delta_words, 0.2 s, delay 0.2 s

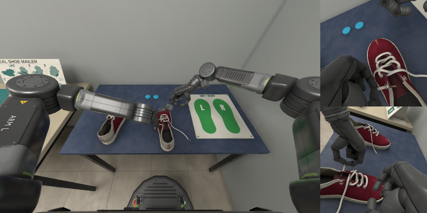R 101 444 389, -8 95 -30, -96 1 27, 6, tips 18 32 107, 18 62 108, 7 43 74, -10 40 66, -21 39 59. L -13 515 313, 27 95 -15, 13 -19 -97, 0, tips 18 -38 106, 20 -51 108, 7 -44 68, -10 -42 61, -21 -41 55. Base. Head 0 46. Camera 601, 0 76 65, 100 0 0

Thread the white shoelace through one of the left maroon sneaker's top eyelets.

R right 0 open 1t500500500i500500500m500500500r500500500l500500500 L right 8 down 3 away 2 tipaway 8 cw 7 tipleft 6t500497499i500504497m500500500l501500500 B500500500
